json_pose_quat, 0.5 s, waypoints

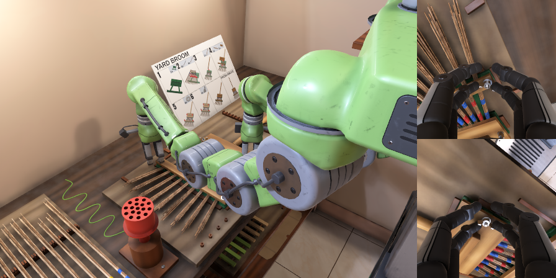R 382 -140 67, 0 0 -100, -55 83 0, 14, tips 19 -15 147, 18 15 147, -18 17 147, -18 -17 147. L 632 57 67, 0 0 -100, 87 -50 0, 14, tips 18 15 147, 18 -15 146, -18 -19 148, -18 17 147. Base. Camera -34 554 748, 52 -61 -60, -77 -64 -2
{"right": {"position": [0.382, -0.140, 0.067], "rotation": [0.002, -0.290, 0.957, 0.001], "gripper": 0.014, "thumb": [0.019, -0.015, 0.147], "index": [0.018, 0.015, 0.147], "middle": [-0.018, 0.017, 0.147], "ring": [-0.018, -0.017, 0.147]}, "left": {"position": [0.632, 0.057, 0.067], "rotation": [0.001, 0.865, 0.502, 0.000], "gripper": 0.014, "thumb": [0.018, 0.015, 0.147], "index": [0.018, -0.015, 0.146], "middle": [-0.018, -0.019, 0.148], "ring": [-0.018, 0.017, 0.147]}, "base": [0.000, 0.000, 0.000]}

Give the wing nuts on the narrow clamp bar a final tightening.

{"right": {"position": [0.384, -0.142, 0.066], "rotation": [0.002, -0.344, 0.939, 0.001], "gripper": 0.024, "thumb": [0.019, -0.023, 0.147], "index": [0.018, 0.023, 0.147], "middle": [-0.018, 0.017, 0.145], "ring": [-0.018, -0.020, 0.146]}, "left": {"position": [0.634, 0.053, 0.067], "rotation": [0.000, 0.904, 0.426, -0.002], "thumb": [0.018, 0.015, 0.146], "middle": [-0.018, -0.010, 0.146], "ring": [-0.018, 0.013, 0.146]}, "base": [0.000, 0.000, -0.001]}
